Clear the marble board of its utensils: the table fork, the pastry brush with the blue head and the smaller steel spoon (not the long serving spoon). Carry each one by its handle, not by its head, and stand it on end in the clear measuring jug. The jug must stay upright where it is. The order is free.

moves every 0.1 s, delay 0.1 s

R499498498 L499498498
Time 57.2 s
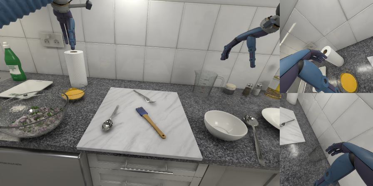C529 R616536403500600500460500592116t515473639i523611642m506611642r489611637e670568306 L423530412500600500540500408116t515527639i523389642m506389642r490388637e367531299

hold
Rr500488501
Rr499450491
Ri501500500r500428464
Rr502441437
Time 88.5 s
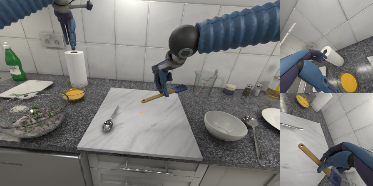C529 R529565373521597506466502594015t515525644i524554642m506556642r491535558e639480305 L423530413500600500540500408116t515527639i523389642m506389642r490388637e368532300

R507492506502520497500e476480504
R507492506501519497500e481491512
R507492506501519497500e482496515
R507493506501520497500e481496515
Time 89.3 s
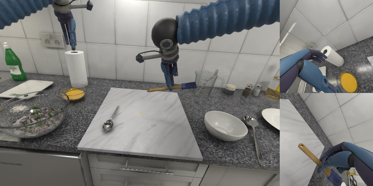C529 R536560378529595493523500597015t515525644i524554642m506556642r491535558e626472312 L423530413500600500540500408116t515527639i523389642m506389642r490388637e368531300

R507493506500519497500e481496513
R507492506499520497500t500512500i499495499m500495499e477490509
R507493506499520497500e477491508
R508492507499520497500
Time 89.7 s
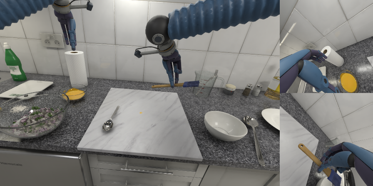C529 R539557381529594484550499587015t515526644i524555642m506556642r491535558e620471316 L423530413500600500540500408116t515527639i523389642m506389642r490388637e368532300

R508493507499519497500
R508492507499519497500
R508493506498520497500
R508493506498520497500
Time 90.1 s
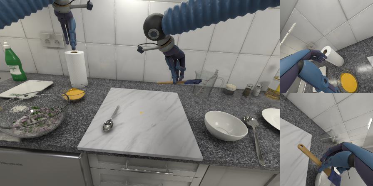C529 R543555383527593474572498569015t514526644i524555642m506556643r491535558e613468317 L424530413500600500540500408116t515527639i523389642m506389642r490388637e368531300

R506494505499515498500
R503495502500507499500
R500497499500502499500
hold
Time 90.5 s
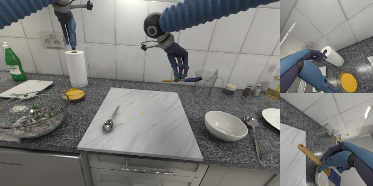C529 R545553385524592468583498555015t514526644i524555642m506556643r491535558e608466319 L424530412500600500540500408116t515527639i523389642m506389642r490388637e368531299

R499498498
hold
hold
R503496501499498499500
R506493504498495498500
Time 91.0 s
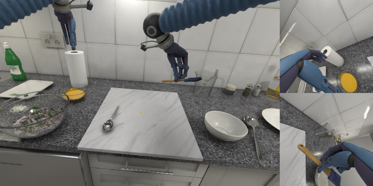C529 R545554385524592468583497555015t514526644i524555642m506556643r491535558e608466319 L423530412500600500540500408116t515527639i523389642m506389642r490388637e368531300

R510490508498492497500
R514487512497490496500
R518484515496487495500t501512500i499495498m499494497e506505503
R521482518495484493500e507505502
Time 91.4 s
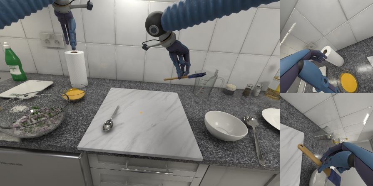C529 R549550389531589467577496564015t514526644i524555642m506556643r491535558e609466318 L424530412500600500540500408116t515527639i523389642m506389642r490388637e368531300

R522481518496483492500
R522481518496483492500
R522481518497483492500
R522482518497483492500
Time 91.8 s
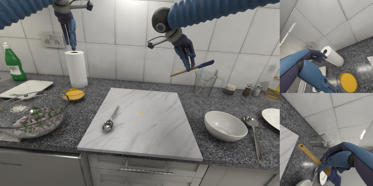C529 R559543397547583470560494580015t514526645i524555642m506556642r491535558e613467317 L423530413500600500540500408116t515527639i523389642m506389642r490388637e368532300

R523483518497483492500
R523485518498483492500
R524487518499483491500
R525488518499483491500
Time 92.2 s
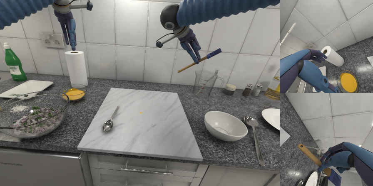C529 R570537406562576480538493592015t514526645i524555642m506556642r491535558e619468313 L423530413500600500540500408116t515527639i523389642m506389642r490388637e368532300

R525489518499483491500
R525491518499483492500
R525493518500483491500
R526494518501483491500
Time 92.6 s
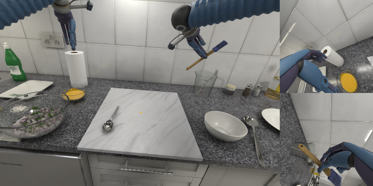C529 R581533415574567495513492599015t514526645i524555642m506556642r491535558e627471309 L423530413500600500540500408116t515527639i523389642m506389642r490388637e368532300

R526496518501483491500
R527498518501483492500
R527499518502483492500
R527500518502483492500
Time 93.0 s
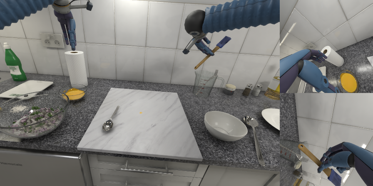C529 R593531424581557515488492599015t514526645i524555642m506556642r491535558e637478305 L423530413500600500540500408116t515527639i523389642m506389642r490388637e368532300

R525502517502484492500
R523503516502486493500
R520502514502490495500
R517501511
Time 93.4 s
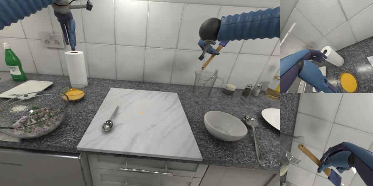C529 R603532433581547534465492593015t514526645i524555642m506556642r491535558e648487300 L423530413500600500540500408116t515527639i523389642m506389642r490388637e367532300

R510500506501498499500
hold
hold
hold
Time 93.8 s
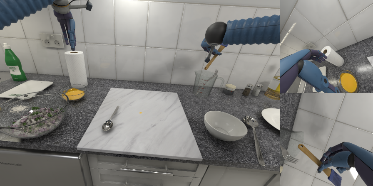C529 R608533437580545539460492591015t514526645i524555642m506556642r491535558e652491299 L423530413500600500540500408116t515527639i523389642m506389642r490388637e367532299

R500497498
hold
R500499499500501500500
R498507498500504500500
R496517498500508500500
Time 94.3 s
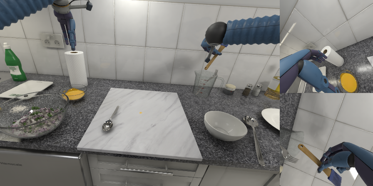C529 R608533437580545539460492591015t514526645i524555642m506556642r491535558e652491300 L423530413500600500540500408116t515527639i523389642m506389642r490388637e367532299

R495529499500513500500
R496536500500515500500e474495532
R497541499500511500500e480501529
R498541498e490509522
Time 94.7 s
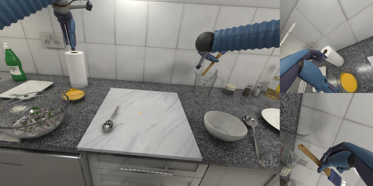C529 R608545436586545525476492597015t514526645i524555642m506556642r491535558e645489308 L423530413500600500540500408116t515527639i523389642m506389642r490388637e367532300

R500536498
R501529498
R500520498
R499514498
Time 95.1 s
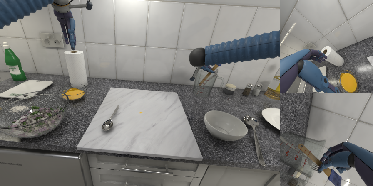C529 R607561436586546522480492598015t514526645i524555642m506556642r491535558e643493314 L423530412500600500540500408116t515527639i523389642m506389642r490388637e367531299

hold
R499500498
hold
hold
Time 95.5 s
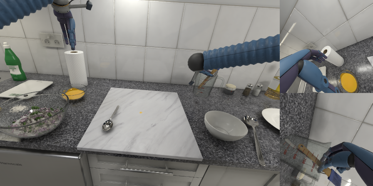C529 R607565436586545522480492598015t514526645i524555642m506556642r491535558e644494315 L423530412500600500540500408116t515527639i523389642m506389642r490388637e367532299

R500498499
Rt500506500i500497499m500497499
Rt500499500i500499500m500499500
Ri500501500m500501500
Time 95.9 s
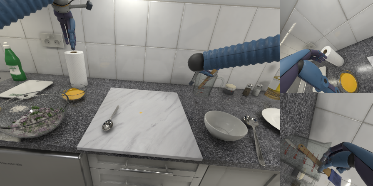C529 R607565436586546522480492598016t514525644i524555642m506556643r491535558e644495315 L423530412500600500540500408116t515527639i523389642m506389642r490388637e367532299

hold
Rt500500501i500502500m500501500
Rt500499500m500501500
Rt500495500i500505500m500505500r500500501
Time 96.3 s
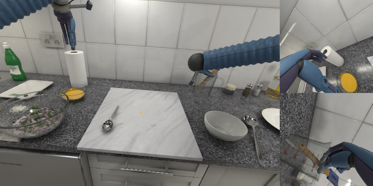C529 R607565436586546522480492598018t514524645i524556642m506557643r491535558e644495315 L423530412500600500540500408116t515527639i523389642m506389642r490388637e367532299

Rt500492500i500510500m500509500r500498506
Rt500493500i500509500m500508500r500498506
Rt500497500r500498507
Rr500498506
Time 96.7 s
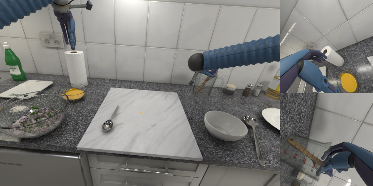C529 R607565436586546522480492598035t514516645i524566642m506566643r491533564e644495315 L423530412500600500540500408116t515527639i523389642m506389642r490388637e367532299

Rr500498505
Rr500499503
hold
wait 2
R497490498
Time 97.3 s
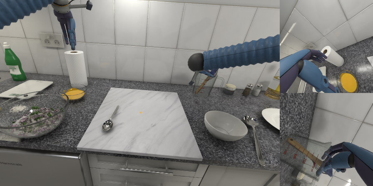C529 R607565436586546522480492598036t514516645i524567643m506567643r491531570e644495315 L423530412500600500540500408116t515527639i523389642m506389642r490388637e367532299

R493482497
R488471495
R485462494500500501500
R482453493500496505500e498487489
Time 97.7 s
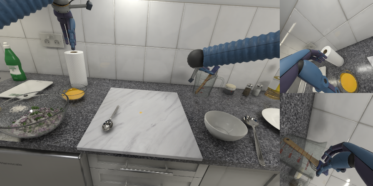C529 R605559435586546522480492598036t514516645i524567643m506567643r491531570e642492314 L423530412500600500540500408116t515527639i523389642m506389642r490388637e367532299

R479450491499492509500
R473453486498490510500
R466462481497489510500
R459477477496489510500
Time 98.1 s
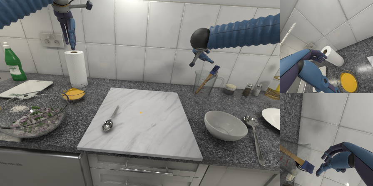C529 R596541433579554529472491596036t514516645i524567643m506567643r491531570e645488307 L423530412500600500540500408116t515527639i523389642m506389642r490388637e367532299

R455489473496489511500
R454497472495489510500
R454499471495489510500
R454500471495489510500
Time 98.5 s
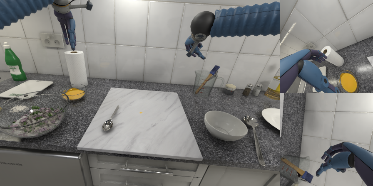C529 R577536423565567537458491590036t514516645i524567643m506567643r491531570e647488303 L423530413500600500540500408116t515527639i523389642m506389642r490388637e368532300

R454500471494489510500
R454502472493489509500
R453504472492489509500
R454505473492489509500
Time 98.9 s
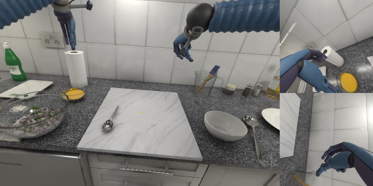C529 R557538412549577540445492583036t514516645i524567643m506567643r491531570e647488304 L423530413500600500540500408116t515527639i523389642m506389642r490388637e368532300

R454505473492489508500
R454507473492489508500
R454508474491488508500
R455510474491488507500
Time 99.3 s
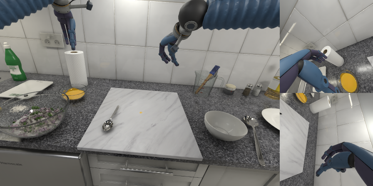C529 R537541401534586538433494574036t514516645i524567643m506567643r491531570e644486307 L423530413500600500540500408116t515527639i523389642m506389642r490388637e368532300

R455510474491488507500
R455511474490489507500
R455511475489488506500
R454512475489488505500
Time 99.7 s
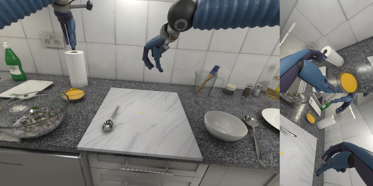C529 R517546391519593530422496563036t514516645i524567643m506567643r491531570e638484312 L423530413500600500540500408116t515527639i523389642m506389642r490388637e368532300

R454513475490488505500
R455515476490488505500e476504528
R456519477489488504500
R459525479488488503500
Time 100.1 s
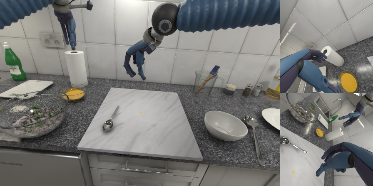C529 R498552380509598519413498549036t514516645i524567643m506567643r491531570e629483320 L423530413500600500540500408116t515527639i523389642m506389642r490388637e368532300

R462532480488488503500
R468539483489488503500
R474544487489488502500
R481546491489488501500
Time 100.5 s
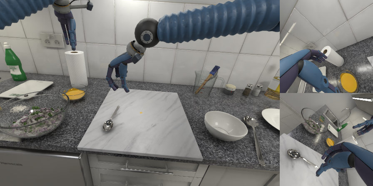C529 R482565372503600504406502533036t514516645i524567643m506567643r491531570e619487333 L423530413500600500540500408116t515527639i523389642m506389642r490388637e368532300

R486545494490489501500
R491537496493492501500
R495527497496496501500
R497513497
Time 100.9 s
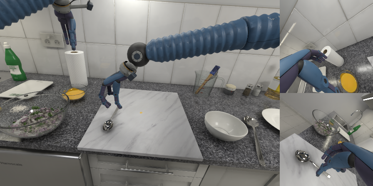C529 R476583368502600491402504518036t514516645i524567643m506567643r491531570e613498344 L424530412500600500540500408116t515527639i523389642m506389642r490388637e368531299

hold
R500498498500500500500
hold
hold
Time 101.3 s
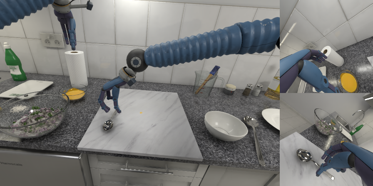C529 R475587368502599489401504516036t514516645i524567643m506567643r491531570e612500346 L423530412500600500540500408116t515527639i523389642m506389642r490388637e368531300

R498504499500499500500t500502500i500496500m501495500
R497509498t500503500i500494500m501494500
R497512497500499500500t500503500
R499511498t500504499m500498499
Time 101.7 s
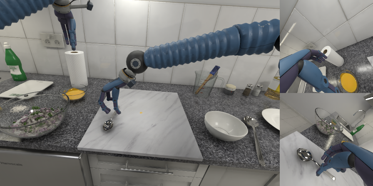C529 R475589368502599489401504516031t514518645i524563643m507563643r491531570e612501347 L424530412500600500540500408116t515527639i523389642m506389642r490388637e368532300

R500508498t500501500i500499499
R500504499t501505501i499497499m499497499r500500499
Rt500501500i500501500m500501500r500500501
Ri500501500m500501500r500500501
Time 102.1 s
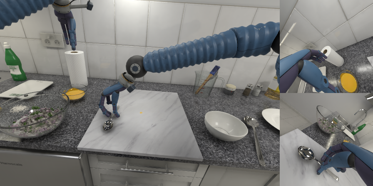C529 R475593368502599489401504515024t515521645i523560642m506560642r491531570e611502348 L424530412500600500540500408116t515527639i523389642m506389642r490388637e368531300

hold
hold
Rt500503500i500497500m500497500
Rt500505500i500496500m500495500
Ri500496500
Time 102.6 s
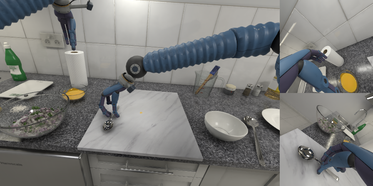C529 R475593368502599489401504515024t515522644i523561642m506561642r491531571e611502348 L424530412500600500540500408116t515527639i523389642m506389642r490388637e368531300

Rt500505499i500496500m500495500
Rt500504499i500496500m500495500
Rt500505499i500496500m500495500
Rt500505499i500496500m500495500
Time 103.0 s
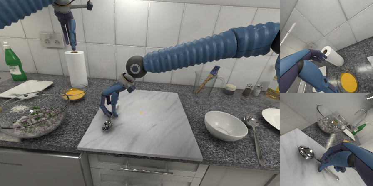C529 R475593368502599489401504515009t515530644i524555642m506554642r491531571e611502348 L424530412500600500540500408116t515527639i523389642m506389642r490388637e368531300

Rt500499500i500496500m500500499
Rt500504500i499499499m500498498r500500499
Rt500509500i499497498m499495497r500501497
Rt501514499i499496498m499493497r500500496
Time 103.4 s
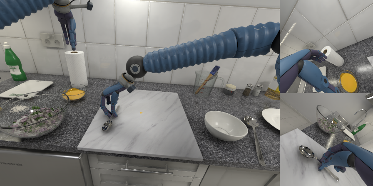C529 R475593368502599489401504515007t515531644i524552643m507553642r491531571e611502348 L424530412500600500540500408116t515527639i523389642m506389642r490388637e368532300

Rr500500496
Ri499495498r500501496
Rr500501496
Rr500501497
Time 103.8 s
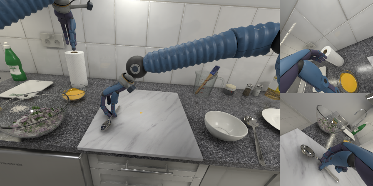C529 R475593368502599489401504515005t515533644i524553642m506552642r491532565e611502348 L424530412500600500540500408116t515527639i523389642m506389642r490388637e368531300

Rr500501497
Rr500501497
hold
Rr500501497
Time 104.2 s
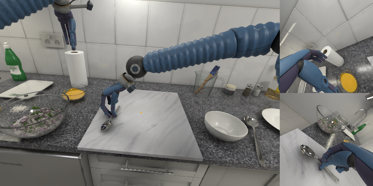C529 R475593368502599489401504515005t515533644i524553642m506552642r491534561e611502348 L424530412500600500540500408116t515527639i523389642m506389642r490388637e368531300

hold
hold
Rr500501499
R500496498
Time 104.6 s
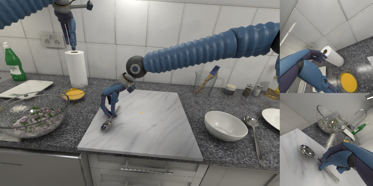C529 R475593368502599489401504515005t515533644i524553642m506552642r491535558e611502348 L424530412500600500540500408116t515527639i523389642m506389642r490388637e368531300

R501492499
R503485500
R505477501501501500500
R508469503503503499500
